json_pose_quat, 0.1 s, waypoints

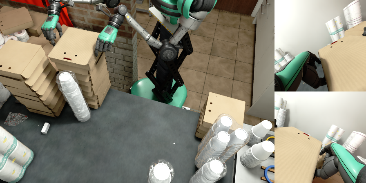R 656 -82 413, 12 43 -90, 67 63 39, 32, tips 18 14 124, 15 80 125, 6 44 74, -10 40 66, -21 39 59. L 497 89 411, 44 7 -90, -69 -62 -38, 32, tips 18 -15 124, 15 -79 125, 6 -44 74, -10 -40 66, -22 -39 60. Base. Camera 712 849 1192, -27 -48 -83, -86 51 -2
{"right": {"position": [0.656, -0.082, 0.413], "rotation": [0.027, -0.365, -0.902, -0.227], "gripper": 0.032, "thumb": [0.018, 0.014, 0.124], "index": [0.015, 0.080, 0.125], "middle": [0.006, 0.044, 0.074], "ring": [-0.010, 0.040, 0.066], "little": [-0.021, 0.039, 0.059]}, "left": {"position": [0.497, 0.089, 0.411], "rotation": [0.127, -0.880, 0.417, -0.188], "gripper": 0.032, "thumb": [0.018, -0.015, 0.124], "index": [0.015, -0.079, 0.125], "middle": [0.006, -0.044, 0.074], "ring": [-0.010, -0.040, 0.066], "little": [-0.022, -0.039, 0.060]}, "base": [0.000, 0.000, 0.000]}

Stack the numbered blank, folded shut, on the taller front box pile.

{"right": {"position": [0.654, -0.094, 0.414], "rotation": [0.026, -0.369, -0.901, -0.227], "gripper": 0.035, "thumb": [0.020, 0.011, 0.124], "index": [0.015, 0.081, 0.125], "middle": [0.006, 0.043, 0.075], "little": [-0.021, 0.040, 0.059]}, "left": {"position": [0.487, 0.098, 0.411], "rotation": [0.125, -0.880, 0.417, -0.190], "gripper": 0.035, "thumb": [0.019, -0.013, 0.125], "index": [0.015, -0.080, 0.125], "ring": [-0.010, -0.041, 0.066], "little": [-0.021, -0.039, 0.059]}, "base": [0.001, 0.000, 0.001]}
